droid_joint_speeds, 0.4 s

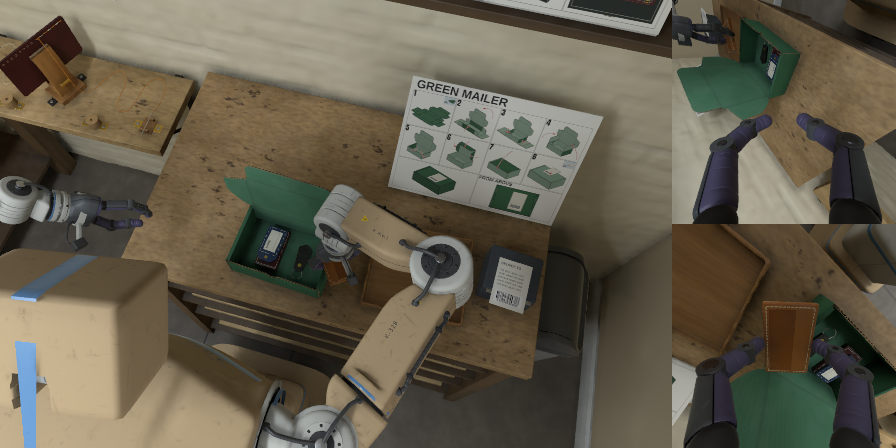R joints 93 26 -106 102 -72 -5 39, 397 -191 970, 9 4 -99, -58 81 -2, 54, tips 0 -31 146, 0 40 147. L joints 47 80 -56 134 -41 0 74, 340 226 1061, 35 -66 -67, -31 59 -74, 28, tips 0 23 146, 0 -22 147. Torso joints 605. Base. Camera 21 -300 2073, 38 11 -92, 28 -96 0

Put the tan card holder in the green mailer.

[-0.03, -0.91, -0.03, -0.68, -0.03, 0.06, 1.23, 0.69, 0.000, 0.000, 0.000, 0.000, 0.000, 0.000, 0.06, 0.01, -0.06, 0.01, 0.01, 0.00, 0.01, 0.78, 0.000, 0.000, 0.000, 0.000, 0.000, 0.000, -0.001, 0.000, 0.000, 0.000]
